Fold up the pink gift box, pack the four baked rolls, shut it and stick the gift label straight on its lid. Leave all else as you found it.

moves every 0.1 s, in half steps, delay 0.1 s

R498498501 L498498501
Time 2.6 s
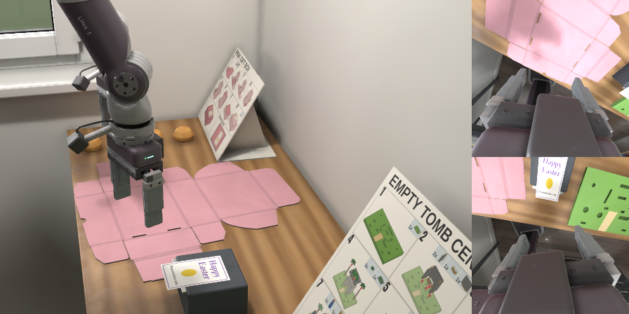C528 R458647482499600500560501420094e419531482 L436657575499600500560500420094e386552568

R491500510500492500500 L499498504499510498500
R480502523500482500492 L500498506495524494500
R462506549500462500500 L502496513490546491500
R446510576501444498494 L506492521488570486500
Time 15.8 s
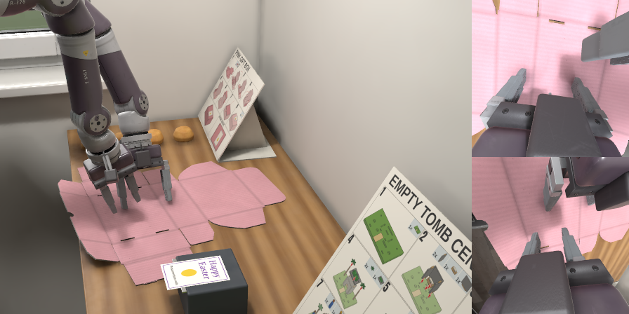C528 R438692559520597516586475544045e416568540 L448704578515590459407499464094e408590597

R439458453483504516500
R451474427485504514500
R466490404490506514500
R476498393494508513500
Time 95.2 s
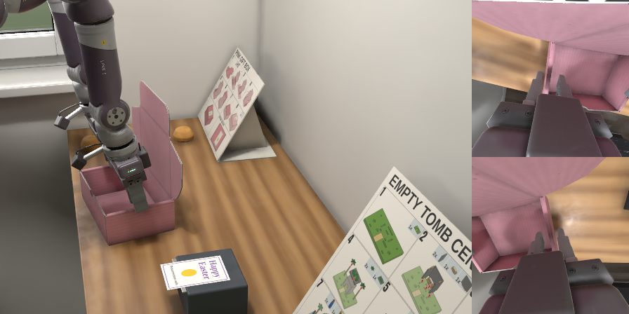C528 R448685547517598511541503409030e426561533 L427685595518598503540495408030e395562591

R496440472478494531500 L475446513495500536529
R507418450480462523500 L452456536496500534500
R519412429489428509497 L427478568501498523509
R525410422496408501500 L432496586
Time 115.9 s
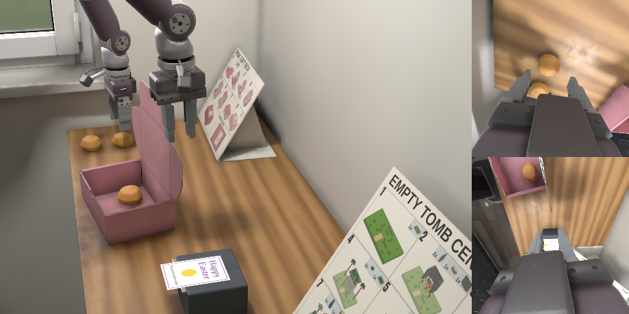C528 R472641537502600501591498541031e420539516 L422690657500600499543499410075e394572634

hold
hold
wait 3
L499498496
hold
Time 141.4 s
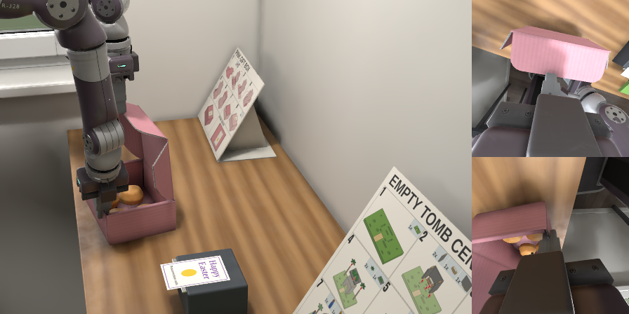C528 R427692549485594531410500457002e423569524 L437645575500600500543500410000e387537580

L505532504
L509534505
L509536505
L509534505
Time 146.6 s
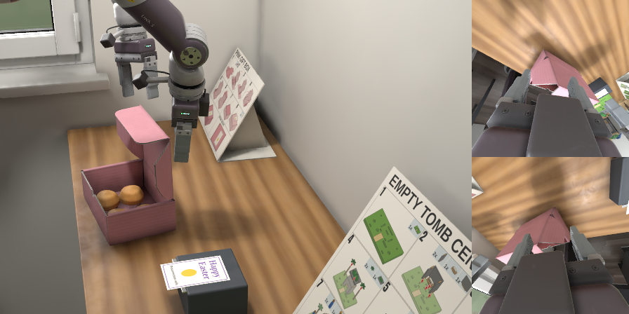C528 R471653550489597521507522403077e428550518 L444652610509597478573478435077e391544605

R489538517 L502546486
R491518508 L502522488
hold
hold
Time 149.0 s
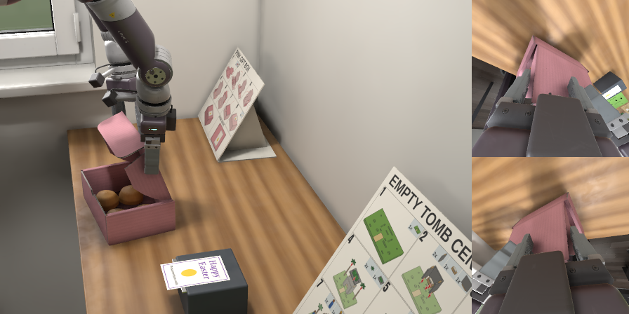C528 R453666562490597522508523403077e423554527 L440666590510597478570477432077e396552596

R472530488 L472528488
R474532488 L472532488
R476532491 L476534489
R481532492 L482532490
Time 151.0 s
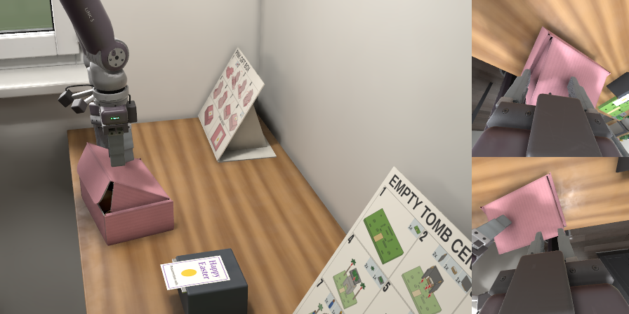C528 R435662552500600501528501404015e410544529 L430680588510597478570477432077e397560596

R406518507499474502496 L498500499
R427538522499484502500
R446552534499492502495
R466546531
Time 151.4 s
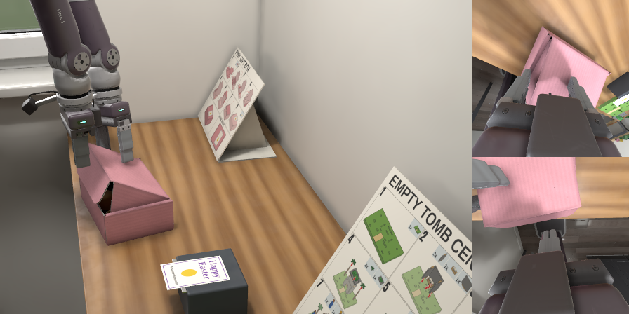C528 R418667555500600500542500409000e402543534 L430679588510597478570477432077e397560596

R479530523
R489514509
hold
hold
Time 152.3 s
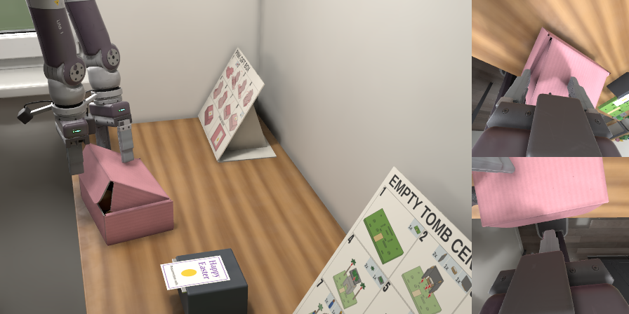C528 R414673559500600500543500410000e401549541 L430680589510597478570477432077e397560596

hold
hold
hold
R495518496
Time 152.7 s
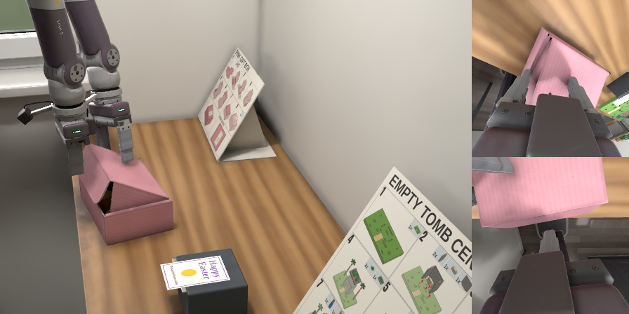C528 R414673559500600500543500410000e402549541 L430680589511597478570477432077e397560596

R493534496500498500500 L498500499500498500500
R506534502 L498498499
R520524510 L500498500
R528516512
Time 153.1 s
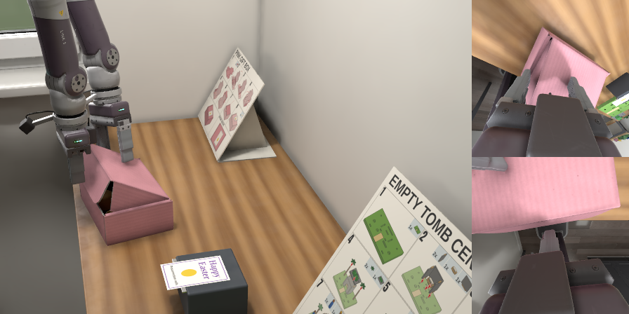C528 R415679559499600500544500410000e404553543 L430679589511597478571477433077e397560597

R526512512
R521510508 L497500497
R511512505 L497502497502500501500
R504512501 L493506496501500504500
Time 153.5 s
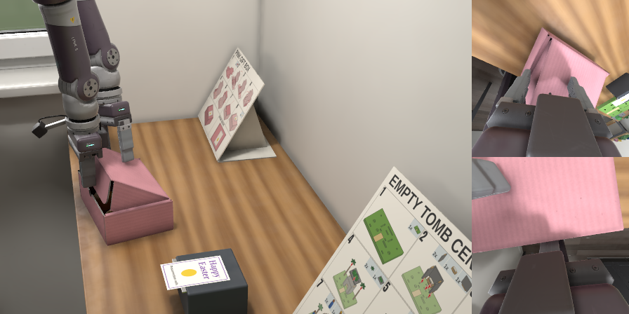C528 R419682561499600500543500410000e407557545 L430679589511597478571477433077e397559597

R497512497 L491512495502502509500
R495510496 L489514495504502514500
R490508497 L491512495508502515500
R489506495 L493510496508502515500
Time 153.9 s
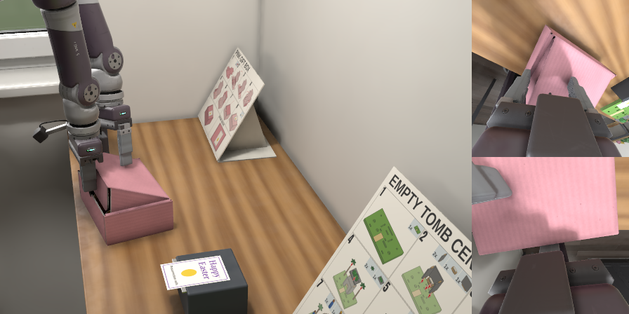C528 R420684561500600500543500410000e408559546 L429681588504598480572483432077e400560596

R488502490 L493510496510502516500
R485490475 L493512496513500512500
R484476456502498499510 L493514496518500510500
R499462433506488493509 L495512496520500504500
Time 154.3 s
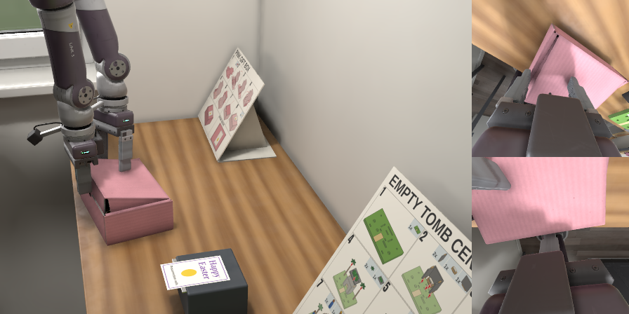C528 R417684558500600500544500410003e407559545 L428684588495599487572495431077e404562593

R519452416510480486509 L495510496520502497500
R531452417511476483500 L497510497518502495500
R536456423508474481500 L499508498514500494500
R537462434504476480511 L498506499511500493500
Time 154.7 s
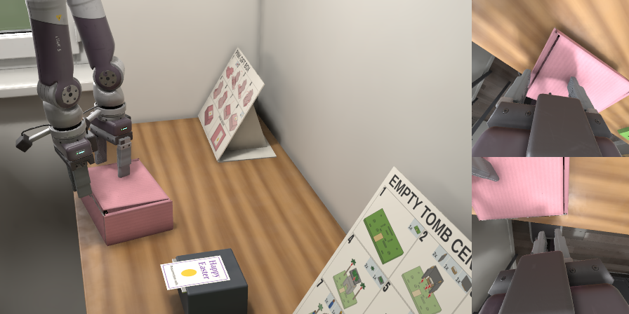C528 R420676544507599508554503416019e408549532 L427685588495600499572502430077e405563588

R531472451501482484500 L498504499
R526482468498486487500 L498506499503500497500
R524486476497488489500
R521486477497488489500 L498504501502500499500
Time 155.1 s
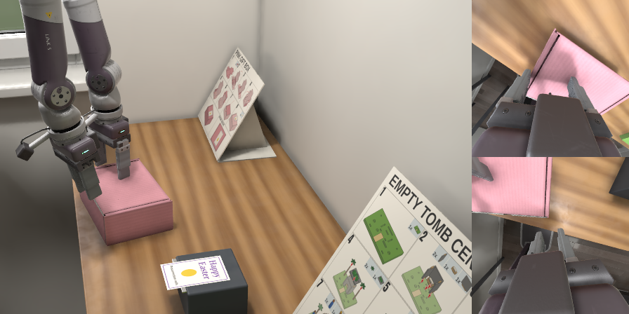C528 R427670533517598512566497425030e408544521 L427687587500600503572502431077e405563586

R521486477497486489500 L498504499502502499500
R521486479499486489500 L498504499
R521486479500486487509 L498506499501500498500
R538488476496476480500 L498508499501500498500
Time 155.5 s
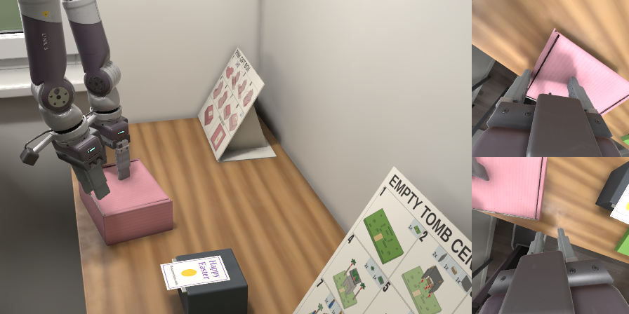C528 R431667529523596513573492432030e408543517 L427687587501600504572502431077e405563585

R564490473490462472500 L498512499
R583490473485452466507 L498514499
R599494477480444461500
R610496481476438455508
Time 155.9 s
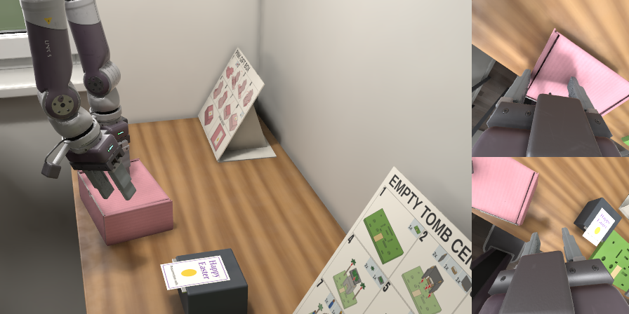C528 R445665523538591516586472457046e411543511 L427687587501600505572503431077e405563585

R618498481473434452500 L498506499
R618498481471436452507 L498494499
R618496481471438452500 L501470498501502498500
R612494481473442452503 L504442493499506498493
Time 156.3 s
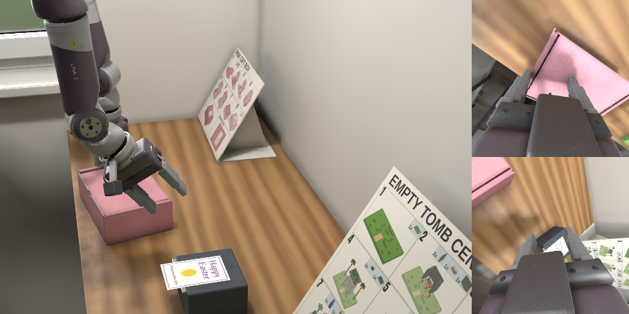C528 R470665520557579522580441505061e420551505 L427686587501600505572503431077e404563585

R586494484477454460500 L511422483498518499500
R557496490483468472500 L521414471497530503491
R530498497492484485500 L527414466495538503500
R511498499 L529418467495538503497
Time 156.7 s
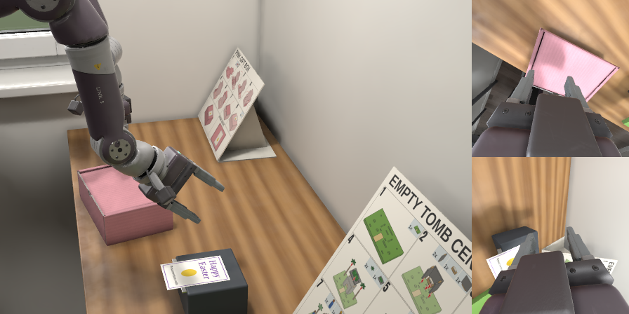C528 R486665517566568530559427535064e427559499 L430673584501600504563502423063e399552583

L523436473495530503500
L514456481497520503500
L507478492498510501500
L501490496
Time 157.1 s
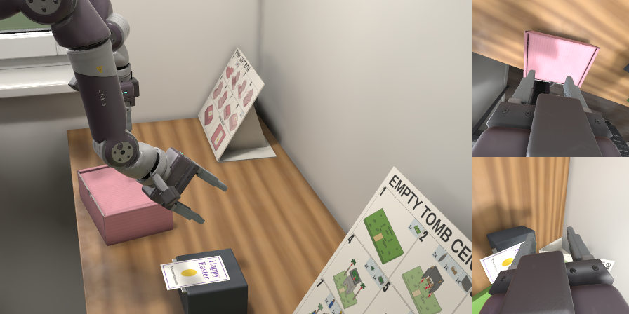C528 R487665517567567531557426537064e428560498 L435659578500600501544501410060e394546581

hold
L498498501
hold
hold
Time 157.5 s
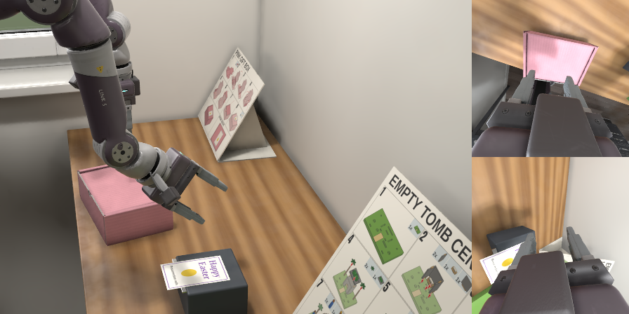C528 R487665517567567531557426537064e428560498 L436658578500600500544500410060e394545581

hold
hold
hold
R497498503
L497498503
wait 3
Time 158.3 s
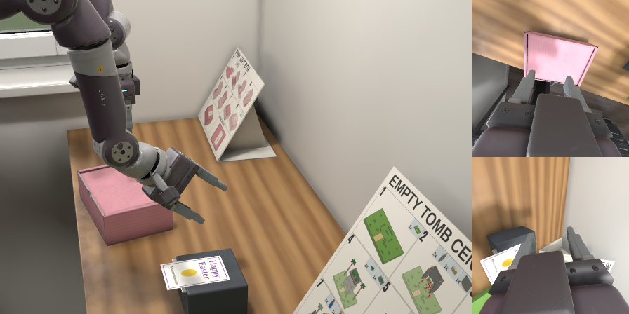C528 R487665517567567531557426537064e428560498 L436658578500600500544500410060e394545581

R498498501 B498501496
B489506484
B478512466
B467518449
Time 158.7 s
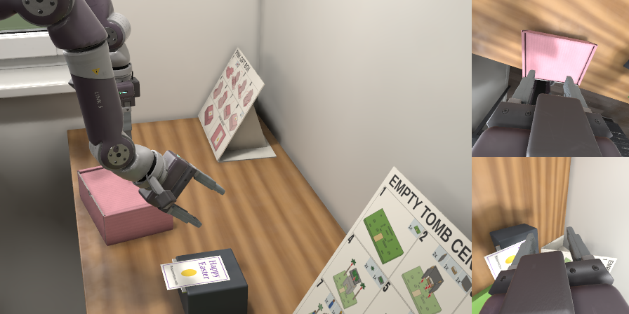C528 R485666513568568529558427535064e425560497 L435659576499600500541500409060e393545580

B462521439
B460522437
B464520444
B473515457
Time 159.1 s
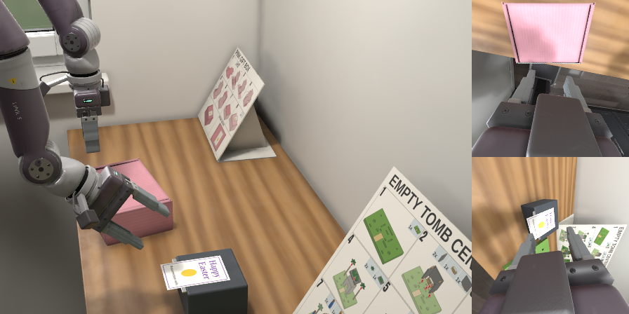C528 R459664492573567517563426524064e401559487 L421658562501600500525500403060e382545574

B485509476
hold
hold
hold
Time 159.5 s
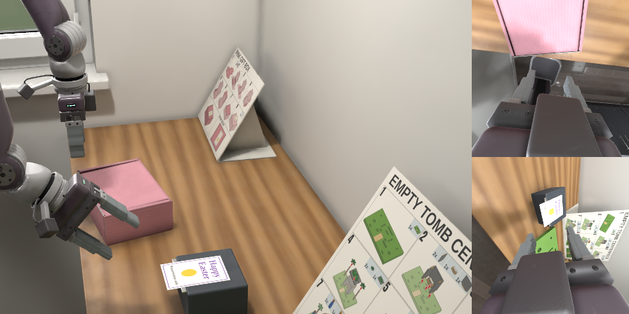C528 R451665486573567512564426521064e389560483 L417658559500600500519500402060e377545572

hold
hold
hold
hold
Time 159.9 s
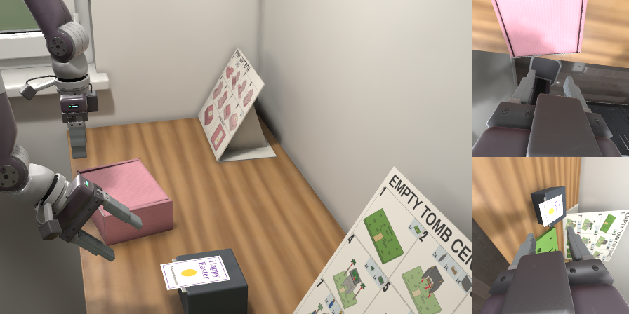C528 R451665486573567512564426521064e389560483 L417658558500600500519500402060e377545572

hold
hold
hold
R498506501503500490496
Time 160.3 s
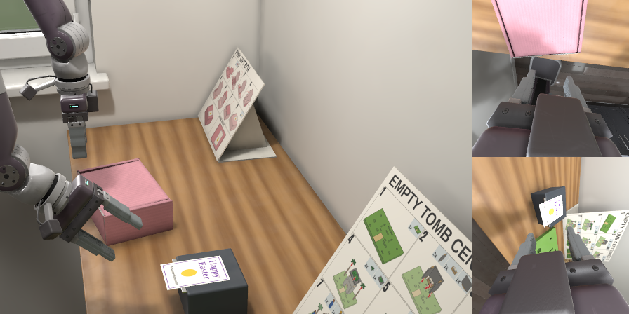C528 R452665486573567512564426521064e389560483 L417658558500600500519500402060e377545572

R499516502506498481485
R506532502512498466500
R510546501518496453489
R509554498520496446500
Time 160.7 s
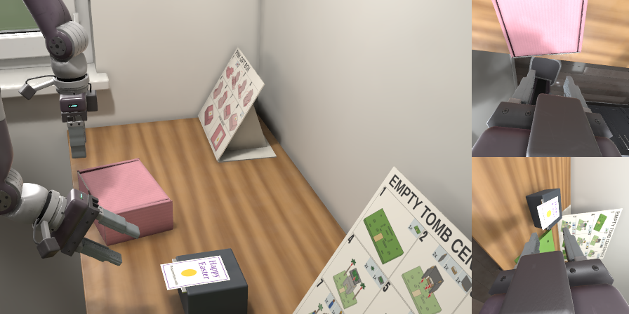C528 R453670486583553517551415517038e391568481 L417658559500600500519500402060e377545572

R508554500521496444490
R510552503519496443500
R515550507517498449500
R528540511513498462500
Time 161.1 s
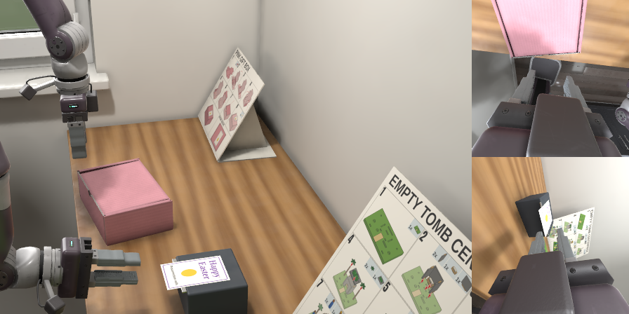C528 R456681486596515525514401505028e395600474 L417658558500600500519500402060e377545572

R542526515507500477500
R547512516
R543502515501502498497
R532498512500500500497
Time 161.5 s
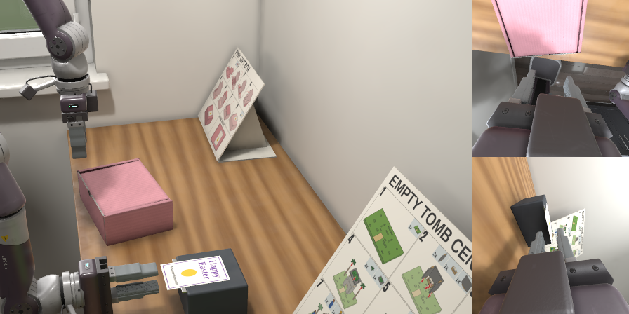C528 R464687488597500525500400500028e396619477 L417658558500600500519500402060e377545572

R521498508500500500482
hold
R501498502499500502495
hold
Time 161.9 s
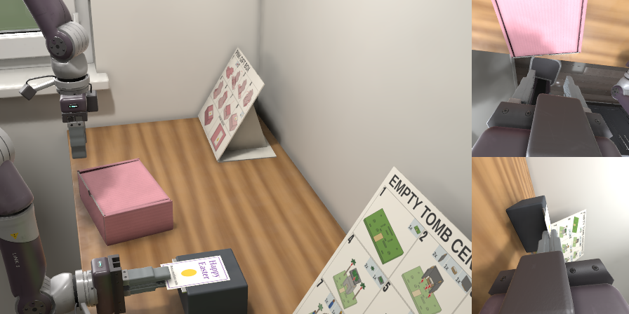C528 R469687490597500525500400500000e397620479 L417658558500600500519500402060e377545572

hold
hold
R499496502 L499498502
R498490501 L508498507500498500500
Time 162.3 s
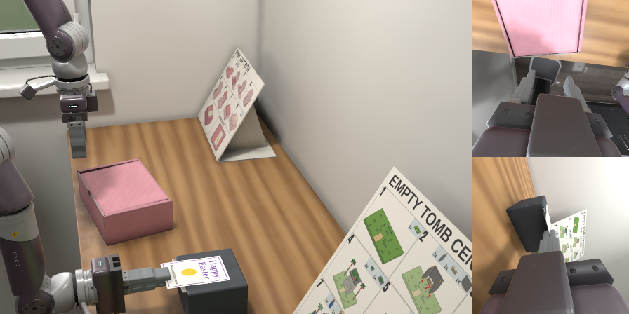C528 R469687490597500525500400500000e397619479 L417658558500600500519500402060e377545572

R498480501 L523496513500494500504
R498468501 L545494524500488500500
R496454501 L561492533500482500500
R492440500 L570492538500480500500
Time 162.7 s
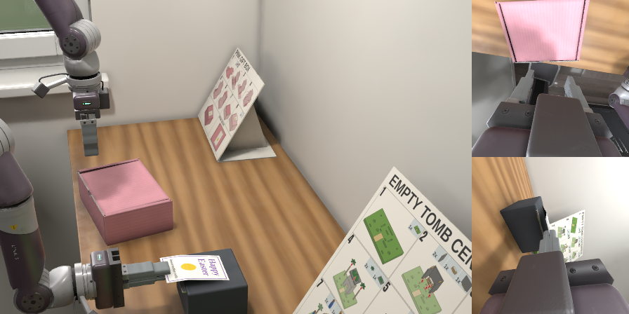C528 R469683490597501525501400500000e398616479 L423658561500600500524500403064e380547574

R487432500500500500500 L574490539501480498505
R477426508499500504500 L574490539501480498500
R467428519499498504500 L570492538501480498500
R458450550499494504500 L554494529501486498500
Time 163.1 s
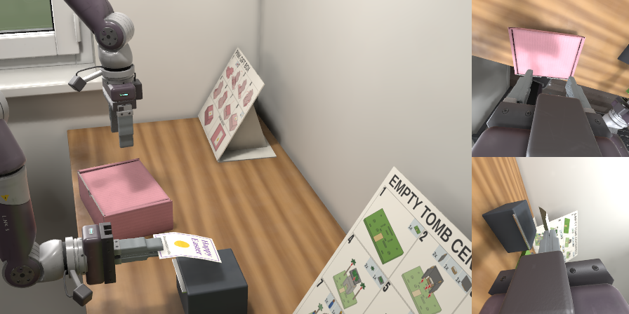C528 R465669490597503525503400500000e398601478 L440656569499600500539500408069e387553578

R456478579499492502500 L534496519501490498500
R453492593498492499500 L516496511
R452498596500492500500
R452498596500492500500
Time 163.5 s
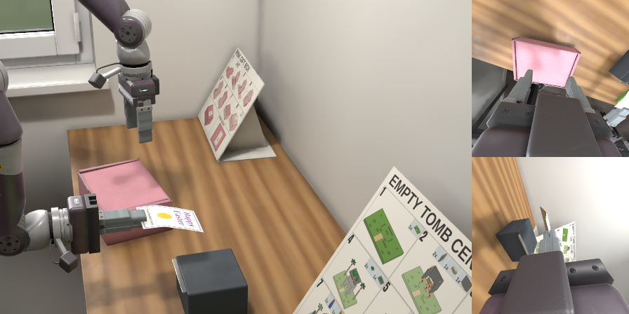C528 R457664505596505529505400502000e396593487 L447656572499600500545501411069e391558580

R452498596501490498500
R452498596501490498500 L498498499
R452500596500492500500
R450500596500492500500
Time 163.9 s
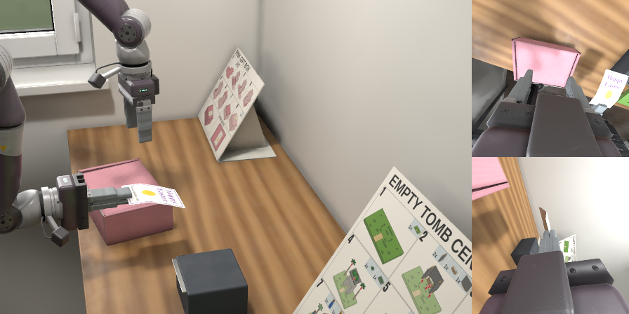C528 R447664525594505535505400502000e395593503 L447656572500600500545500411069e391557580

R451498594500492500500
R453498594500492500500
R453498594500492500500
R451500594501490498500
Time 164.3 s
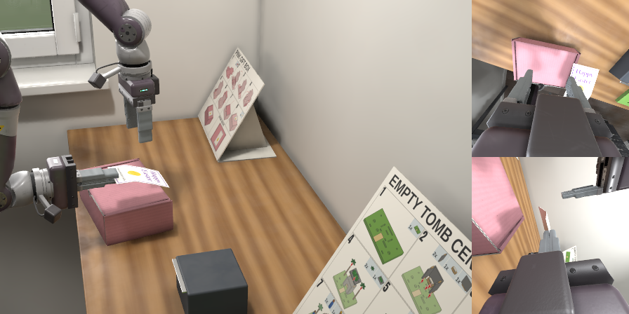C528 R438665545592506539505400503000e389593521 L447656572500600500545500411069e391557580

R455500589502490501500
R465498569
R476498545500496500500
R487498521
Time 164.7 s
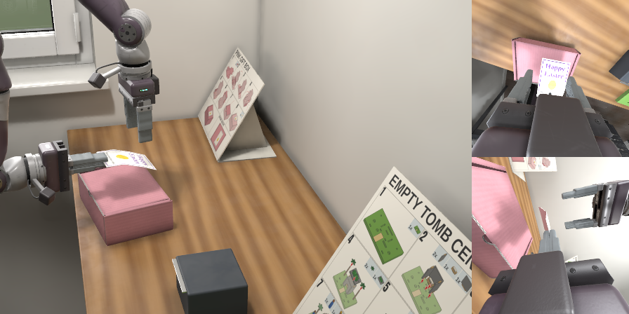C528 R430665561590506544505400502000e380593536 L447656572500600500545500410069e391557580

hold
hold
hold
R496498499
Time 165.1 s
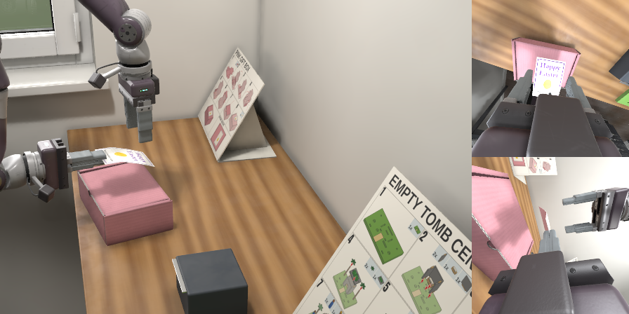C528 R429665563589505545505400502000e378593538 L447656572500600500545500410069e391557580

hold
hold
L497498497
hold
hold
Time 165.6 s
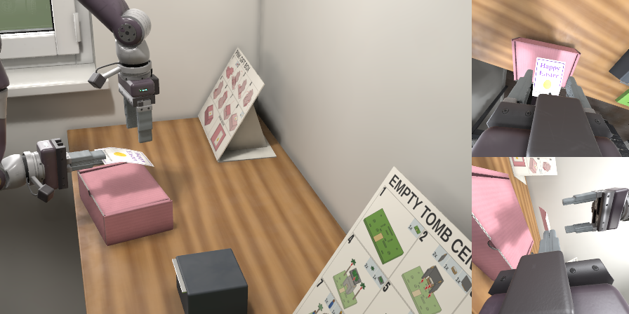C528 R429665563589505545505400503000e378593538 L447656572500600500545500410069e391557580

hold
R498506499
R498514499
R501528498499500502500
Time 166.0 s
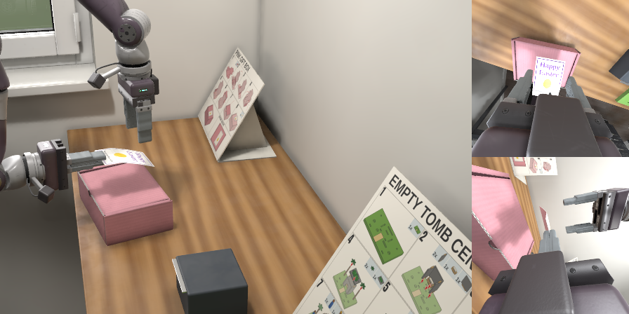C528 R429666563589505545505400503000e378593538 L446656572500600500545500410069e391557580

R501540498499502504500 L498500499500500500497
R499550496 L498508499
R497554495497502503500 L498522499500500500489
R499544498496500505500 L499544498
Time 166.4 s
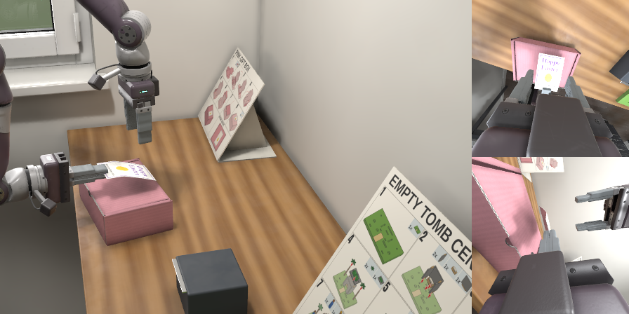C528 R429675562590507544506400503000e379601539 L447657572500600500545500410054e391558580

R498530499498500506500 L499564498500500500488
R497520497498500506500 L499574496
R495518496 L499578496499500498487
R494516498497500503500 L499580498
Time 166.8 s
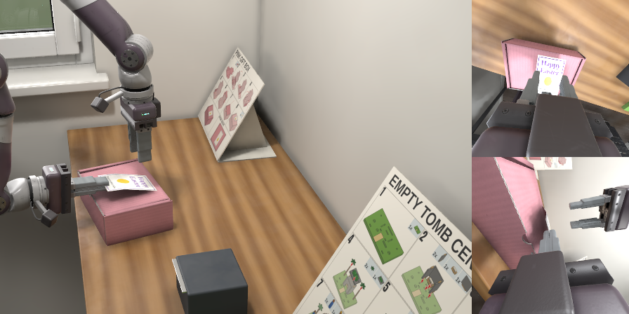C528 R429681562590510543510401504000e379606539 L447668572499600500545501410042e395566579

R496512499 L499576498
R496506499 L499556498
L499534498
L498518499
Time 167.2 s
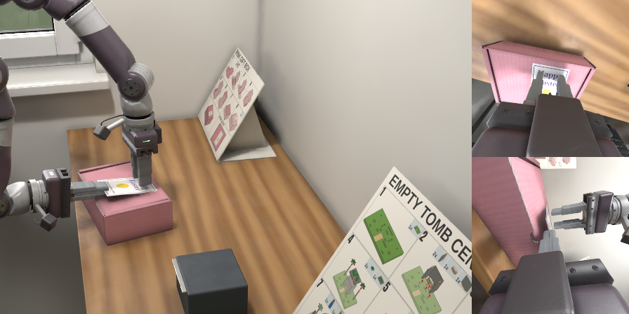C528 R429684562589512543511401506000e379608539 L447684571500600500545500410029e399576579

L498512499
L498510499
L498508499
hold
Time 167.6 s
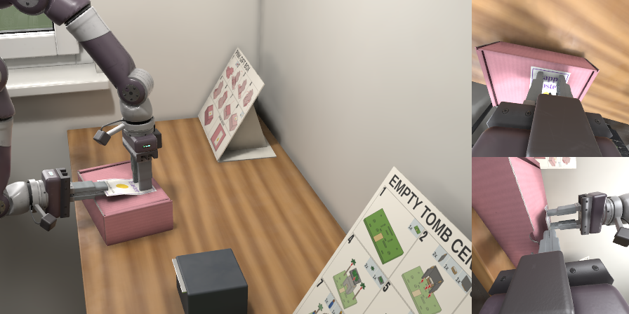C528 R429684562589512543511401506000e379608539 L447687571500600500545500410030e399579579

hold
R498498499502500501510
hold
hold
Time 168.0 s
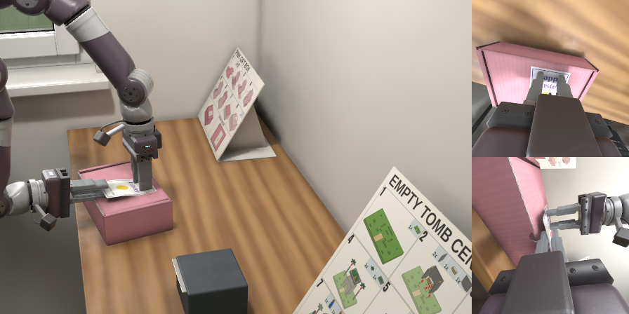C528 R429683562589512543511401505010e379608539 L447687571501600500545500411030e399579578

hold
R496500499
R493496496
R480494490
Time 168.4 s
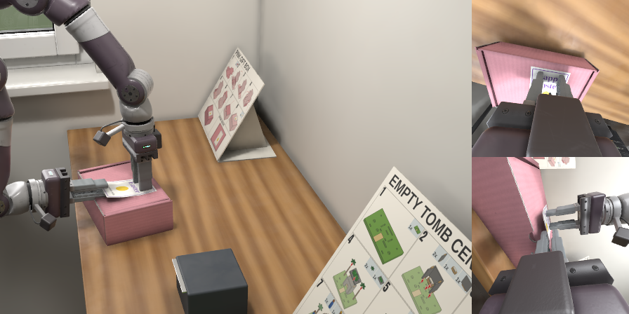C528 R429683562589512543511401505010e379608539 L447687571501600500545500411030e399579578

R465492483
R462490474499500502503
R468486461497500503500
R488480444495500509507 L496500499
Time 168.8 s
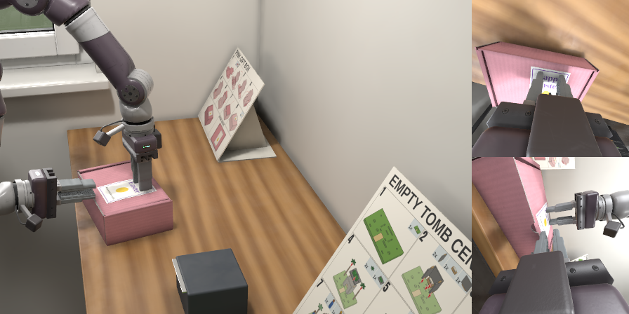C528 R422682557589514543512401506013e377606539 L447687571501600500545500411030e399579578

R514476427491500516500 L492490498
R531472417490500520509 L480486490
R537470413490500520500 L464490481
R534470414490500520507 L460500480
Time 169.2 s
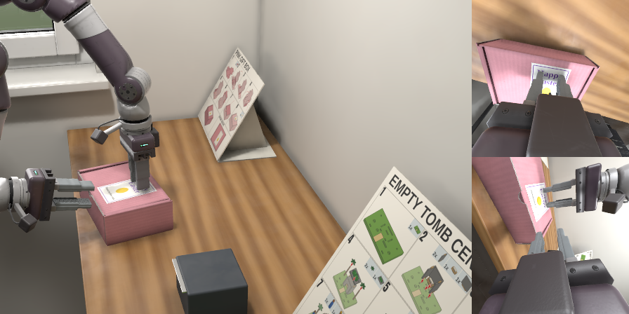C528 R425677543587527542524404512029e384596527 L445686570501600500545500411029e398577578

R533470416490500520500 L474508488
R529474429490500518504 L492510498
R522482448492500514500 L498512501
R513490470 L498500501
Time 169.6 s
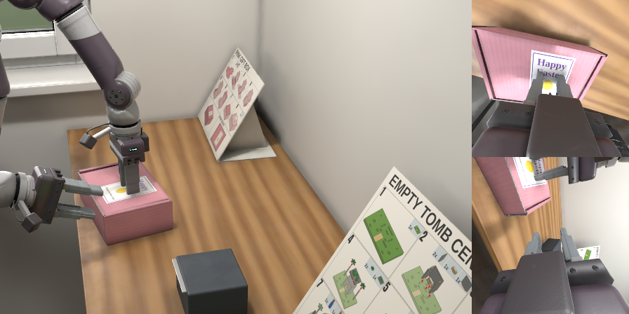C528 R431672527582541540537409518040e391581506 L440687568501600500545500411029e397575576

L494490500
L481486492
L465490483
L461502482
